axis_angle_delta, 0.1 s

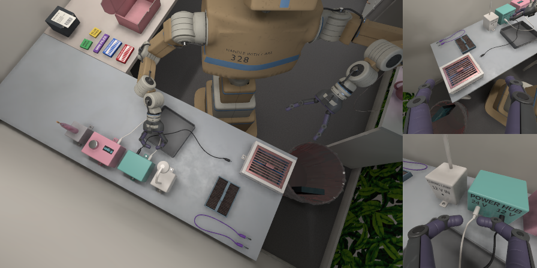R 410 -453 85, 79 -12 -60, -15 -99 0, 21, tips 0 -19 130, 0 19 130. L 372 154 310, 43 -53 -73, -83 -55 -9, 126, tips 0 75 146, 0 -74 147. Base. Camera 608 -254 1087, -25 3 -97, 4 100 2

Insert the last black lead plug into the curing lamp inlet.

right position: 0.1 3.0 0.1; rotation: 0.03 -0.06 1.00 9.7; gripper: 2.1; thumb: 0.0 0.0 -0.1; index: 0.0 0.0 0.0
left position: 0.0 0.0 0.0; rotation: -0.97 -0.26 0.04 0.1
base: 0.0 0.0 0.0
